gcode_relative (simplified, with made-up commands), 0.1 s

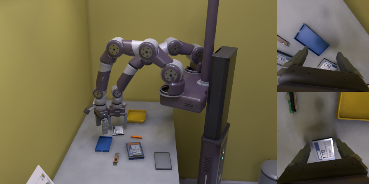R 429 126 848, 0 0 -100, -83 -56 1, 86. L 435 286 904, 0 0 -100, 82 -57 0, 94. Base. Camera -420 1451 1736, 43 -81 -39, -88 -47 1

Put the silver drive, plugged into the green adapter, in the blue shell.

T1 G91 G1 X-0.1 Y-0.3 Z-2.9
